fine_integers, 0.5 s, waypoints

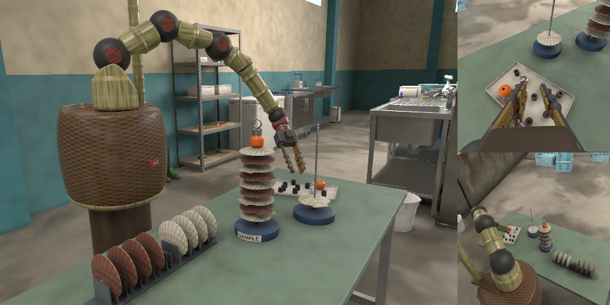R 603 423 99, 50 -50 -71, -70 -71 1, 33. Base. Camera 987 -879 490, -46 85 -24, 88 47 -2
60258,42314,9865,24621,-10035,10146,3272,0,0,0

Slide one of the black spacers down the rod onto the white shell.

60586,41964,8051,24643,-10029,10147,2999,4,0,0
